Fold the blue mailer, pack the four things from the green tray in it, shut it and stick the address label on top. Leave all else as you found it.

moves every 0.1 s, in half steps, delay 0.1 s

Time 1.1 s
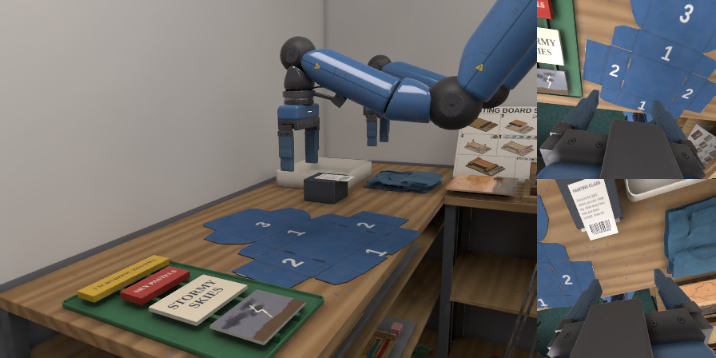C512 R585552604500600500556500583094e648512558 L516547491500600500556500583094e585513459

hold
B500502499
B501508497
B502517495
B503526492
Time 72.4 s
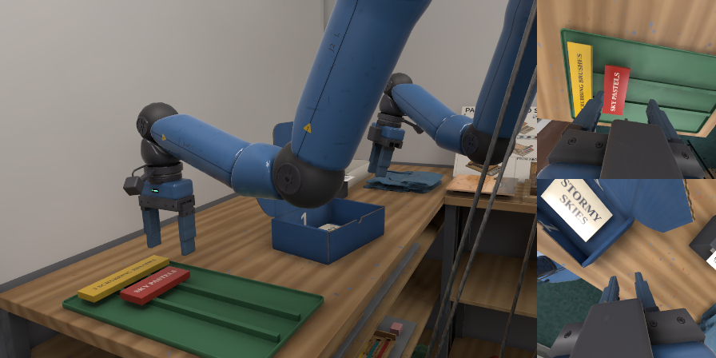C512 R571565548478598502471492595030e610534476 L450578448501600500585499448076e512531400

R502500499 L485538501
L499522503
hold
hold
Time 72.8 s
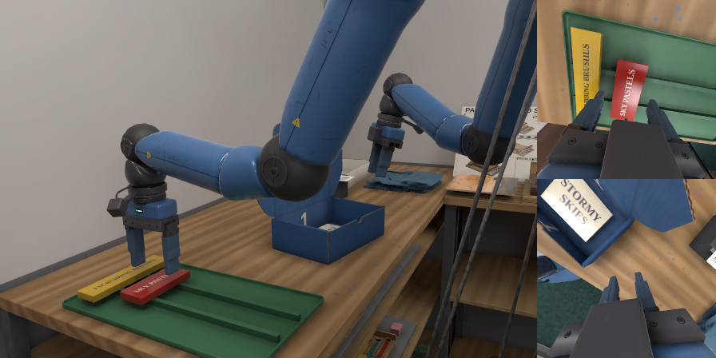C512 R571565548478598502471492595030e611534476 L444586448500600500586499449076e509529401

hold
L500518500502500499497
L501538497
L501542497
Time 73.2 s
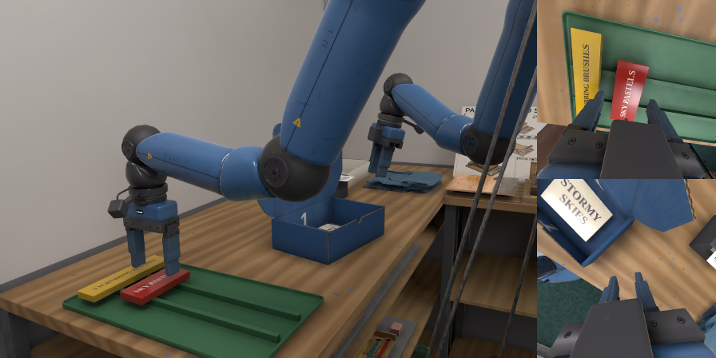C512 R571565548478598502471492595030e611534476 L444587448500600500586500449076e509529400

L500536500500498500500
L500522500
hold
hold
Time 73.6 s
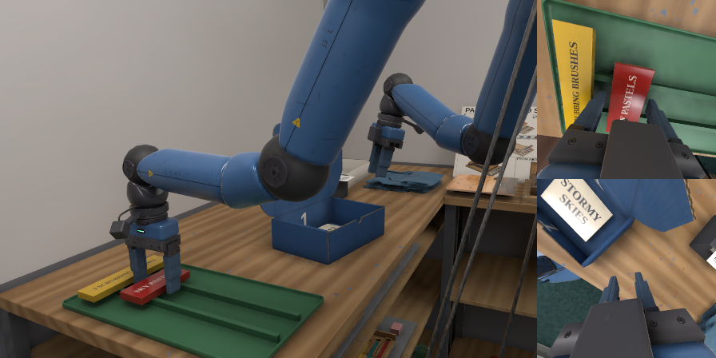C512 R571565548478598502471492595030e611534476 L444595448501600500587500450073e509529401

L500498500500500500497
hold
L500500500500500500497
hold
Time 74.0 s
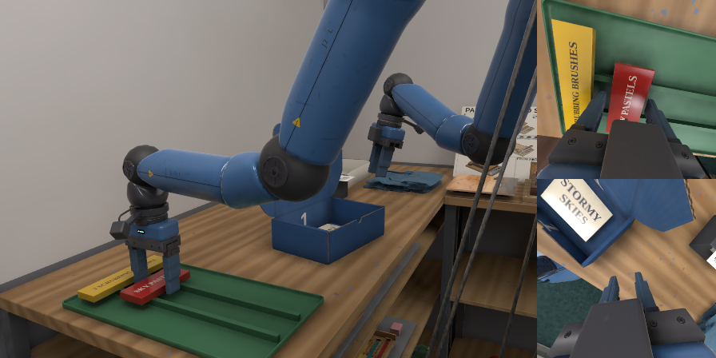C512 R571565548478598502471492595030e611534476 L444595448501600500587500450070e509529401

L500500500500500500497
hold
L500498500500500500497
hold
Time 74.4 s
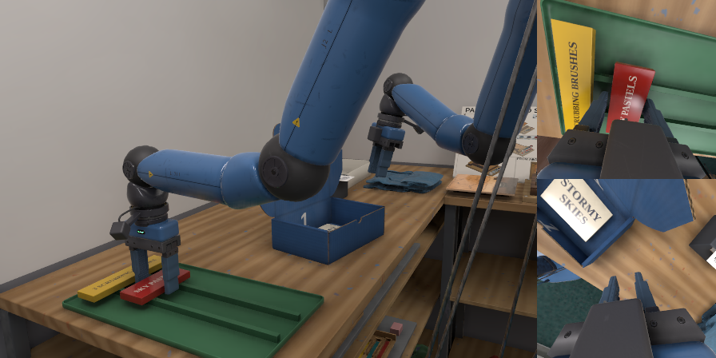C512 R571565548478598502471492595030e611534476 L444595448501600500587500450061e508529401

L502498499500500500497
hold
L500500500500500500497
hold
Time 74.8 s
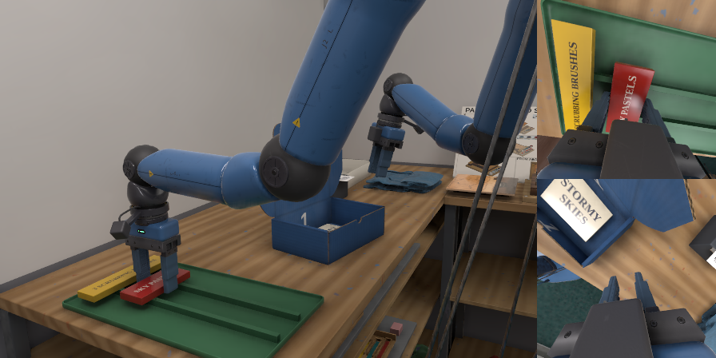C512 R571565548478598502471492595030e611534476 L445595448501600500587500450058e509529401

L500500500500500500497
hold
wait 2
L500482500
L504462501
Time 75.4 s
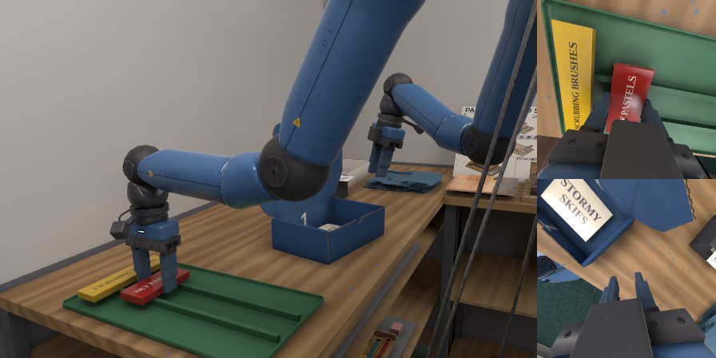C512 R571565548478598502471492595030e611534476 L445595448501600500587499450055e509529401

L522440503500502500500
L546428505500504500500
L579438509500506500500
L606456514500510500500
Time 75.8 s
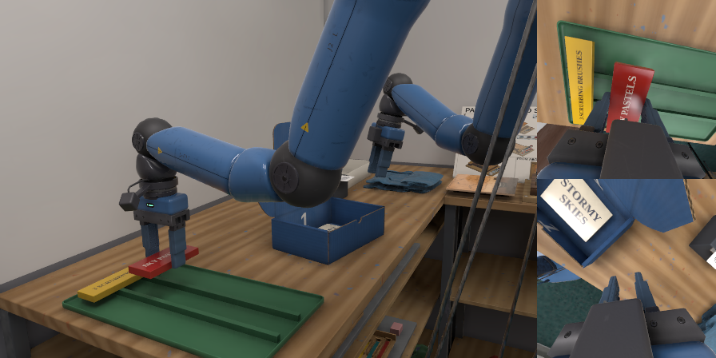C512 R571565548478598502471492595030e611534476 L451581449500600501586500448055e512531399

L616468524500510500500
L613474535499508498500
L608482550499508498500
L602488563499508498500
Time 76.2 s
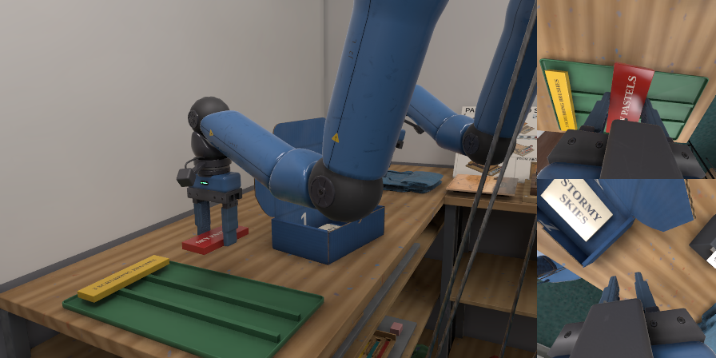C512 R571565548478598502471492595030e611534476 L476574455500600500582500443055e525535395

L595494575499506498500
L588496586502506499500
L584500592
L581500595499504498500
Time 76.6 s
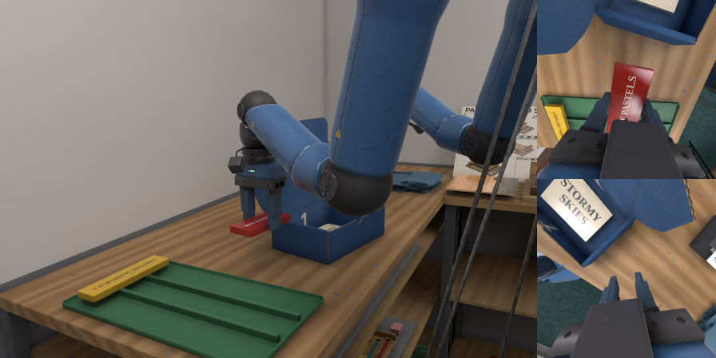C512 R571565548478598502471492595030e610534476 L499573474500600501579501439055e530534403

L579500596499504498500
L579500596502504499500
L580502593502504499500
L580502593502504499500
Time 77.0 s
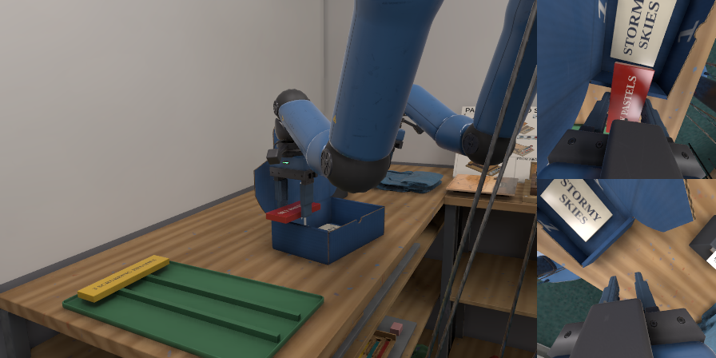C512 R571565548478598502471492595030e610534476 L515573492500600500577500436055e532530414

L578500592502506499500
L571500584
L554500564500502500500
L535498541500502500500
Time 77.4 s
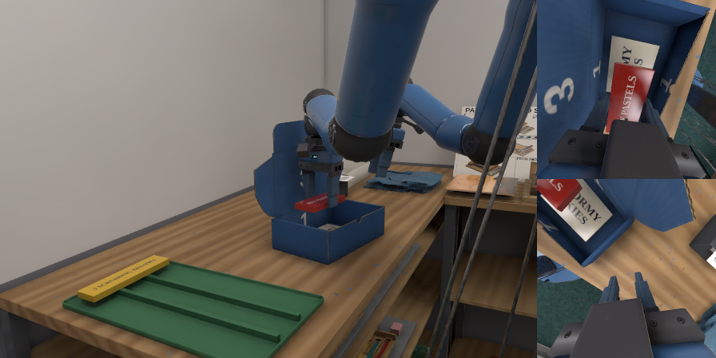C512 R571565548478598502471492595030e611534476 L531574511500600500575500434055e537522429

L517498518
hold
L500498500
hold
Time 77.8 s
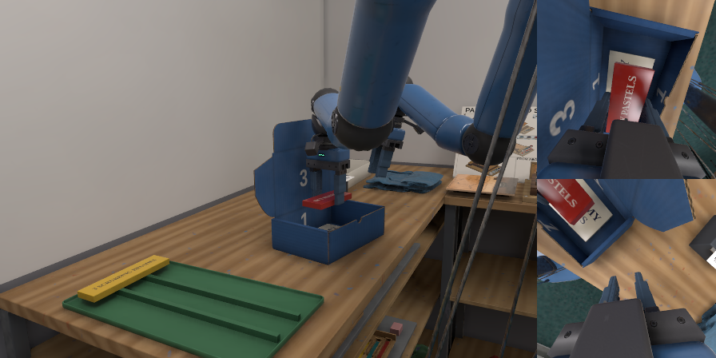C512 R571565548478598502471492595030e611534476 L534574514500600500575500433055e538518434

L501502502
L501514502
L500528500
L499550498
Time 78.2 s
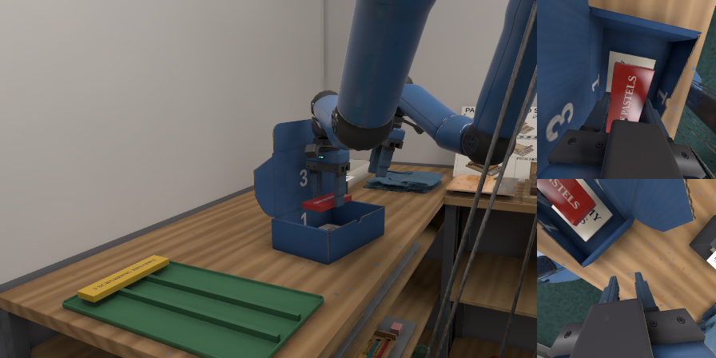C512 R571565548478598502471492595030e611534476 L534576515500600500575500433055e538518435

L499566498
L500562500
L500550500
L500536500
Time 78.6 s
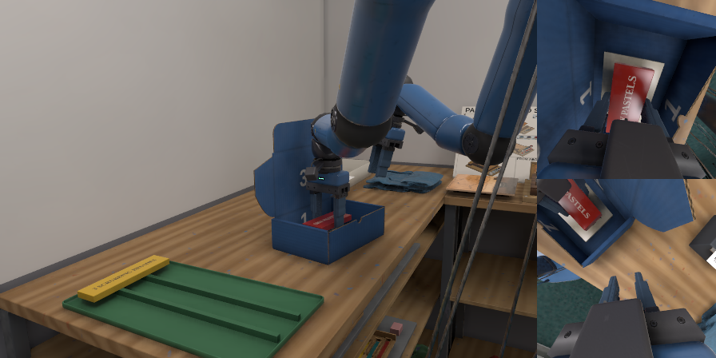C512 R571565548478598502471492595030e611534476 L534589515500600500575500433055e538517436

L500522500
L500510500
hold
hold
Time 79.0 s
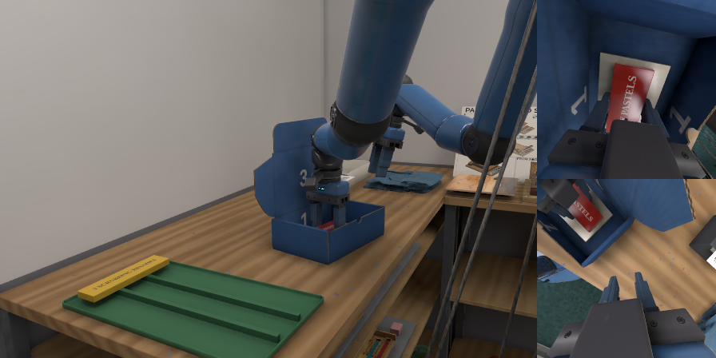C512 R571565548478598502471492595030e611534476 L534594515500600500575500433055e538516437

L502498499500500500512
hold
hold
hold
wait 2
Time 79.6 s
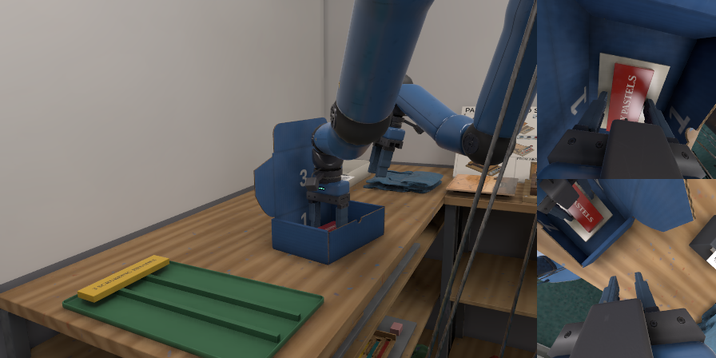C512 R571565548478598502471492595030e611534476 L534594515500600500575500433067e538516437

hold
hold
L500484500
L500462500
L499430498
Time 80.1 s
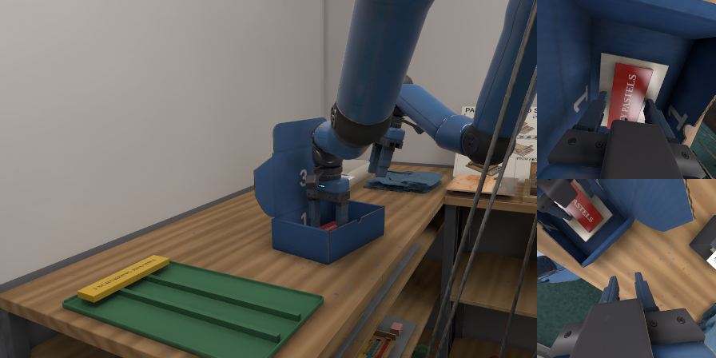C512 R571565548478598502471492595030e611534476 L534591515500600500575500433067e538516437

L496406495
L482404479
L465416459500498500500
L446450434
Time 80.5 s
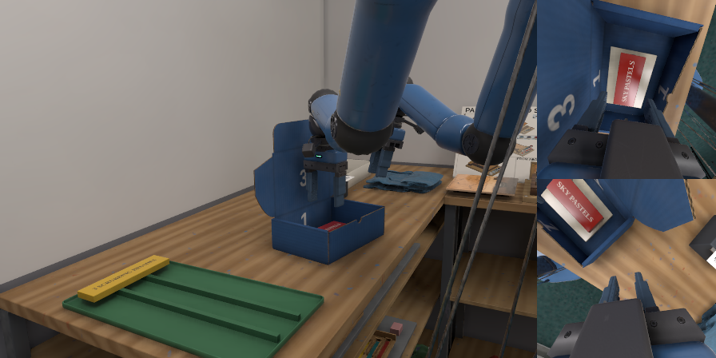C512 R571565548478598502471492595030e611534476 L531572512500600501575501433067e538519433

L429484416499496498500
L422502408497494499500
L422506406498496501500
L422506406501496502500
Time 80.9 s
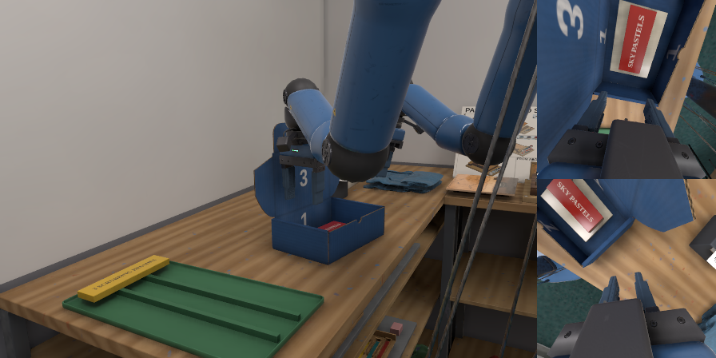C512 R571565548478598502471492595030e611534476 L514568491501600501577500436067e532530415

L424506408501496502500
L425504409503496501500
L423504410503496503500
L417506412501496504500
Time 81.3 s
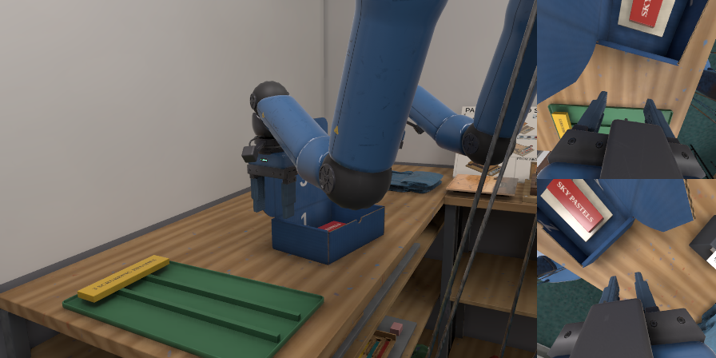C512 R571565548478598502471492595030e611534476 L499569474500600504579502438067e530534404

L411508418499494503500
L403510434496494499500
L396512449495494498500
L387512467495494498500
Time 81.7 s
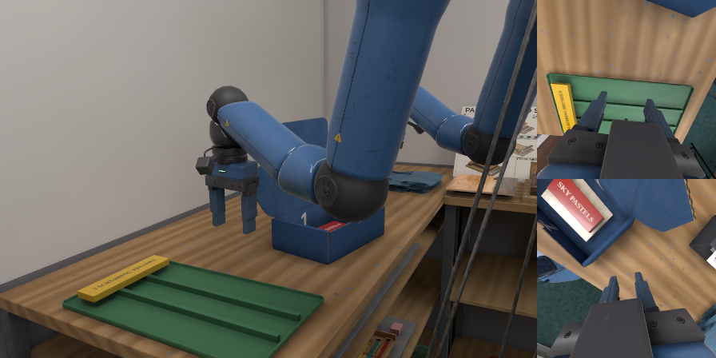C512 R571565548478598502471492595030e611534476 L475571457500600502581501442067e525535397

L383512485496494499500
L381512498498494501500
L380514507498494501500
L381516511499492503500
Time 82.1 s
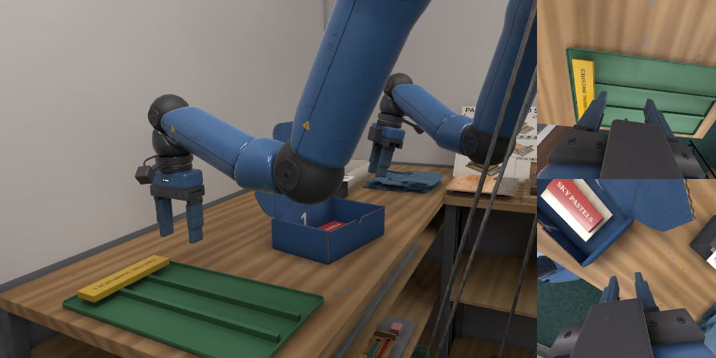C512 R571565548478598502471492595030e611534476 L453574455501600501584499445067e514531402

L386520512501492502500
L405532511
L429542509501496502500
L461544505
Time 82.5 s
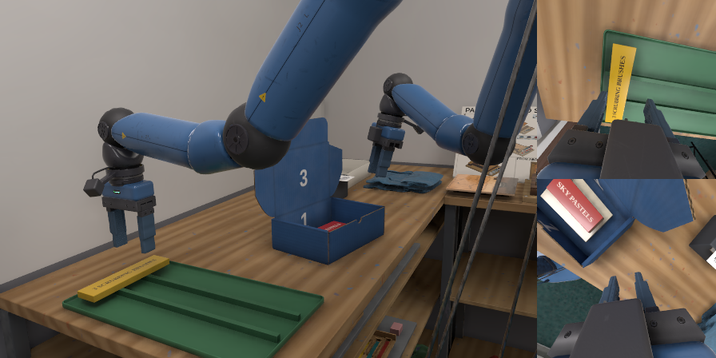C512 R571565548478598502471492595030e611534476 L430580457501600500586499449067e496520410

L488536502
L501520502
L503506501
hold
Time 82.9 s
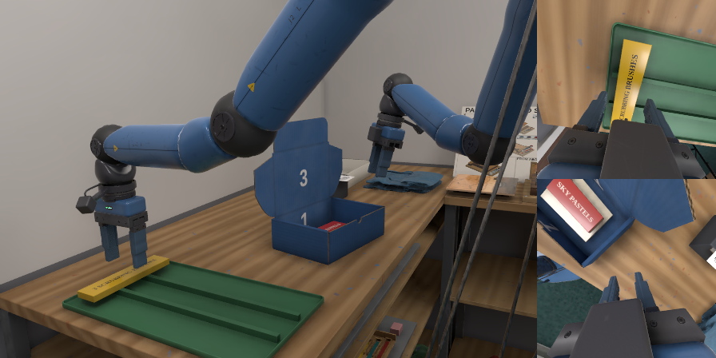C512 R571565548478598502471492595030e611534476 L427586458501600501586500450067e492515412

hold
L498518501500500500497
L498534501498500501500
L499538498
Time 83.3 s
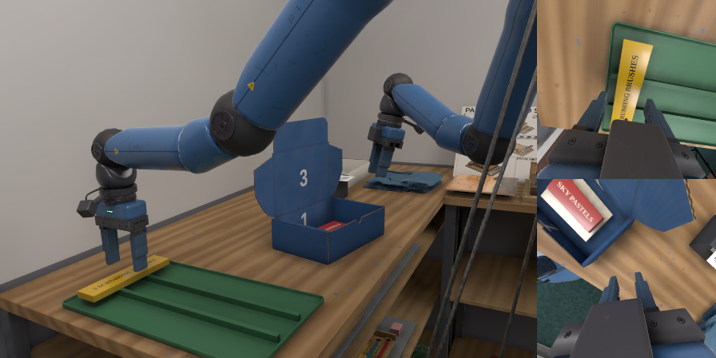C512 R571565548478598502471492595030e611534476 L427589458501600500586500450067e491515412

L500532500
L500520500501500502497
hold
hold
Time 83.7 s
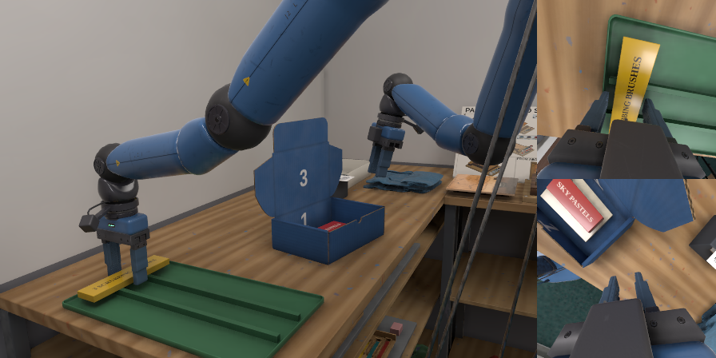C512 R571565548478598502471492595030e611534476 L427595458500600500587500450061e490513414

L500498500500500500497
hold
L500498500500500500497
hold
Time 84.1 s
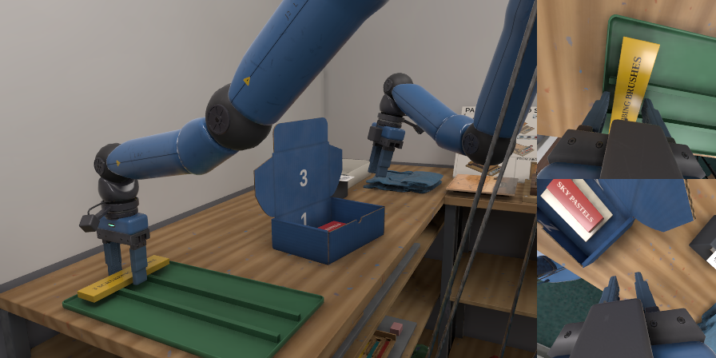C512 R571565548478598502471492595030e611534476 L427595458500600500587500450055e490513414

L502500499500500500497
hold
L500500500500500500497
hold
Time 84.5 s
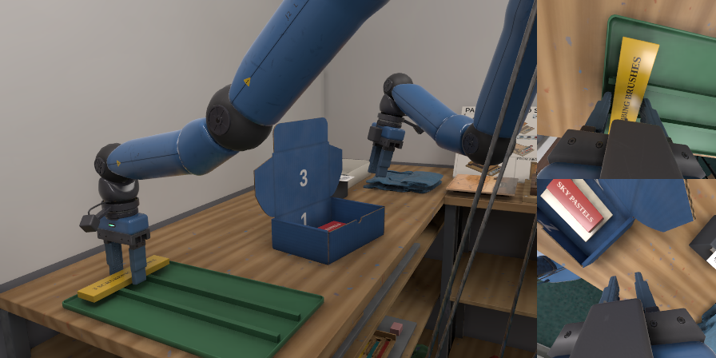C512 R571565548478598502471492595030e611534476 L427595458500600500587500450049e490513414

L500498500500500500497
hold
L500500500500500500497
hold
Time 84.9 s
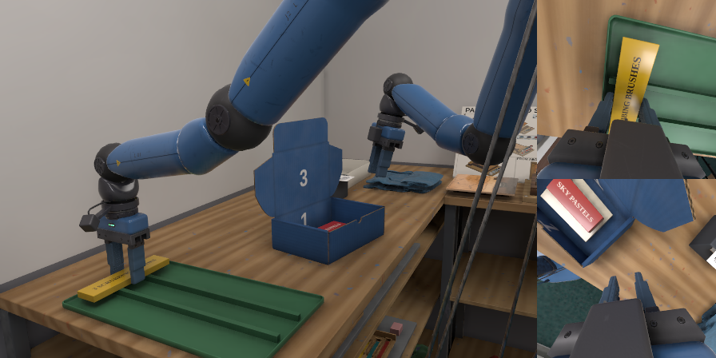C512 R571565548478598502471492595030e611534476 L427595458500600500587500450045e490513414

L499500498500500500497
hold
L500500500
hold
L502500499500500500497
hold
L500500500
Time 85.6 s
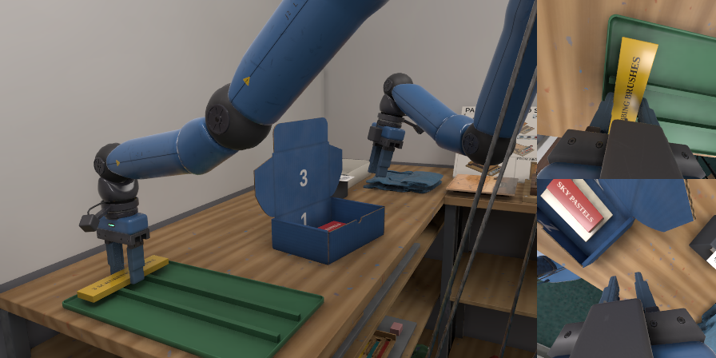C512 R571565548478598502471492595030e611534476 L427595458500600500587500450044e490513414

hold
hold
L500482500
L504462499
L523444499500502500500
